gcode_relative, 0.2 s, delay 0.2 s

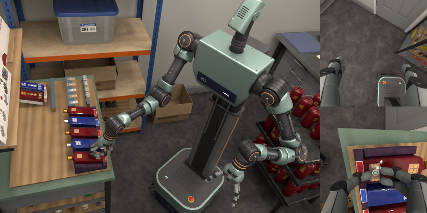R 632 -271 69, 29 -17 -94, 81 -48 34, 15, tips 0 -12 136, 12 21 131, -12 21 131. L 421 310 212, 43 0 -90, 0 -100 0, 126, tips 0 75 145, 12 -74 147, -12 -74 147. Base. Camera 1157 427 1331, -58 -41 -71, -67 73 13

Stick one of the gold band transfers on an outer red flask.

T1 G91 G1 X0.0 Y0.0 Z0.0 A0.0 B0.0 C0.0 S16.1
